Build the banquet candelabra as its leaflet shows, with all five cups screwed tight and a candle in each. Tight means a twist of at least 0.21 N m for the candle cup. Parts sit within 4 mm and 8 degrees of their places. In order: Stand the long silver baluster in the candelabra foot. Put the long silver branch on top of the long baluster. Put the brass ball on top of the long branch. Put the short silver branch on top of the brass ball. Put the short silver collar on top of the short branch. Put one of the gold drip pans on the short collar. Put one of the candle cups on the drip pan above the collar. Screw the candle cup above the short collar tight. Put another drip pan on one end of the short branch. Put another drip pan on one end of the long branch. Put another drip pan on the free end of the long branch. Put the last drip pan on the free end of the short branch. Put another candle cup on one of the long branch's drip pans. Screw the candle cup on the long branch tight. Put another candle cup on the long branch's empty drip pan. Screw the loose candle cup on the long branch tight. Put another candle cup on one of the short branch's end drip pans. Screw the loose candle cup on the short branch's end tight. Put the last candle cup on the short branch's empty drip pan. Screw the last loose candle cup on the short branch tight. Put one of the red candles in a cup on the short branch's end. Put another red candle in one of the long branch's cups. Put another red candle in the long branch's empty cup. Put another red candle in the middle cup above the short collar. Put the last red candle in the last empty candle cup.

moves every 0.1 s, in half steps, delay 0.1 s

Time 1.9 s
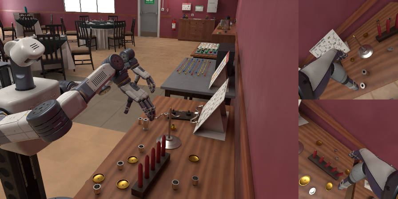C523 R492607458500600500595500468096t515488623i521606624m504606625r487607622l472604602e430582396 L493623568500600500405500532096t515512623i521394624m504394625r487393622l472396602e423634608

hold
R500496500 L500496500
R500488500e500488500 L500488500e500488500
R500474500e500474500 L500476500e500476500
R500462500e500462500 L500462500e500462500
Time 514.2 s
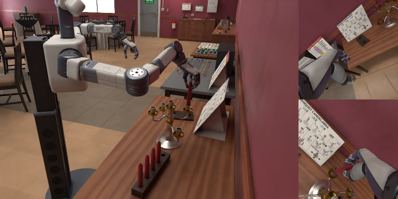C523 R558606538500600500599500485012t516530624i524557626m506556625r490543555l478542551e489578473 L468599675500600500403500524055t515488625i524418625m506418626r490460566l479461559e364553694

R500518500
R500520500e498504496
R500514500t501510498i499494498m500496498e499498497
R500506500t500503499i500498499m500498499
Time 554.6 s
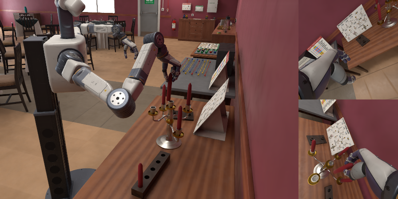C523 R529589525500600500590500544013t515533624i523562625m506560625r489543556l478541551e478593458 L468599675500600500403500524055t515488625i524418625m506418626r490460566l479461559e364553694

R520492554
R515504539
R508514520
R503520507
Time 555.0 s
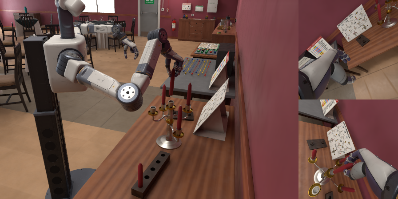C523 R533589533500600500590500544013t515534624i524562625m507560625r489543556l478541551e483593465 L468599675500600500403500524055t515488625i524418625m506418626r490460566l479461559e364553694

R500516500
hold
hold
hold
R501510498
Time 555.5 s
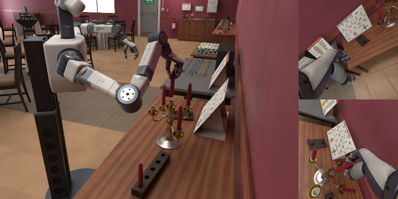C523 R533591533500600500590500544013t515534624i524562625m507560625r489543556l478541551e482594465 L468599675500600500403500524055t515488625i524418625m506418626r490460566l479461559e364553694

R503522495
R502530497
R501528498t502513496
R500520500
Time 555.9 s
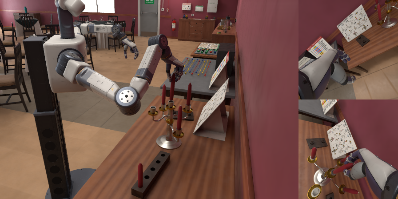C523 R533596533500600500590500544013t515533624i524562625m507560625r489543556l478541551e480597463 L468599675500600500403500524055t515488625i524418625m506418626r490460566l479461559e364553694

R500514500
R499510502
R500510500
hold
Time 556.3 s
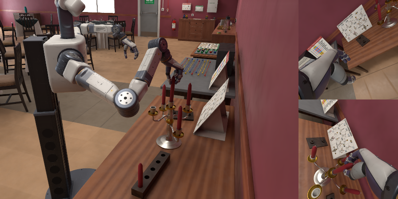C523 R533598533500600500590500544013t515533624i524562625m507560625r489543556l478541551e479598463 L468599675500600500403500524055t515488625i524418625m506418626r490460566l479461559e364553694

hold
hold
R500510500
R500520500
R498520499
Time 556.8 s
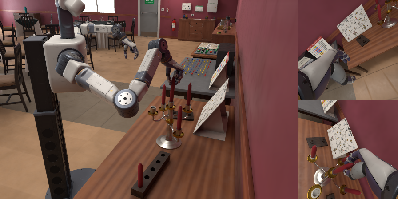C523 R533600533500600500590500544013t515533624i524562625m507560625r489543556l478541551e478599462 L468599675500600500403500524055t515488625i524418625m506418626r490460566l479461559e364553694

R500512500t501510497i499494498m500496498
R500506500t500503499i500498499m500499499
Rt500499500i500501500m500501500
Rt500497500i500503500m500503500
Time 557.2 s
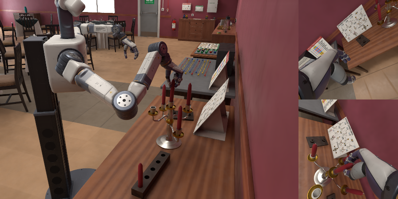C523 R533602533500600500590500544014t515533624i524562625m507561625r489543556l478541551e478600462 L468599675500600500403500524055t515488625i524418625m506418626r490460566l479461559e364553694

R500500500t500495500i500505500m500505500
Rt500488500i500512500m500513500r500498503l500500503
Rt500490500i500508500m500510500r501497504l500499503
Rt500494500m500506500r500498507l501498506
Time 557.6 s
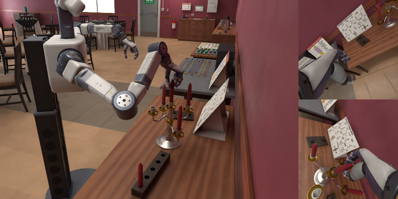C523 R533602533500600500590500544031t515524625i524571625m507570625r490542558l478541552e478600462 L468599675500600500403500524055t515488625i524418625m506418626r490460566l479461559e364553694

Rr500499505l500499504
Rr500499503
R500498500r500500502l500500502
R500486500r500500502
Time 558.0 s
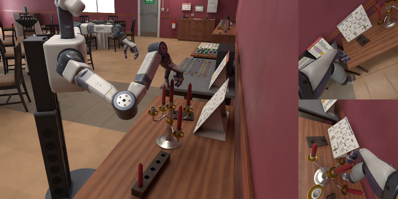C523 R533602533500600500590500544037t515521625i524573625m507573625r490540563l478540557e478600462 L468599675500600500403500524055t515488625i524418625m506418626r490460566l479461559e364553694

R500470500
R500450500r500500502l501500501
R500438500
R496434495
